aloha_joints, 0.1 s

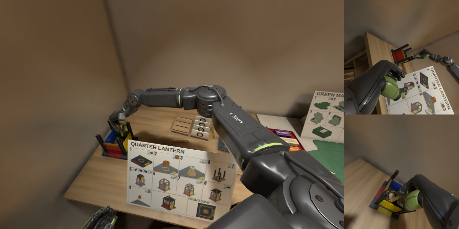R joints 85 19 -99 66 100 -40 -9, 604 -3 184, -3 8 -100, 63 78 4, 0, tips 11 37 124, 21 53 126, 6 45 63, -10 43 56, -22 42 51. L joints -49 11 -4 125 118 -21 -12, 273 100 151, 42 -90 8, -88 -39 26, 26, tips 15 -27 124, 21 -67 125, 4 -67 126, -12 -68 122, -27 -70 109. Torso joints 461. Base. Camera 96 -38 677, 67 -34 -66, -45 -89 0
[-0.850, 0.199, -0.072, 2.189, 2.057, -0.364, -0.203, 0.27, 0.015, -0.027, 0.124, 0.021, -0.067, 0.125, 0.004, -0.067, 0.126, -0.012, -0.068, 0.122, -0.027, -0.070, 0.109, 1.486, 0.336, -1.722, 1.146, 1.747, -0.694, -0.149, 0.00, 0.011, 0.037, 0.124, 0.021, 0.053, 0.126, 0.006, 0.045, 0.063, -0.010, 0.043, 0.056, -0.022, 0.042, 0.051, 0.461, 0.000, 0.000, 0.000]

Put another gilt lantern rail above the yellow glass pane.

[-0.850, 0.199, -0.072, 2.189, 2.057, -0.364, -0.203, 0.27, 0.015, -0.027, 0.124, 0.021, -0.067, 0.126, 0.004, -0.067, 0.126, -0.012, -0.067, 0.122, -0.027, -0.070, 0.109, 1.475, 0.332, -1.722, 1.138, 1.743, -0.688, -0.154, 0.00, 0.021, 0.055, 0.118, 0.019, 0.035, 0.117, 0.006, 0.045, 0.063, -0.010, 0.043, 0.056, -0.022, 0.042, 0.050, 0.461, 0.000, 0.000, 0.000]
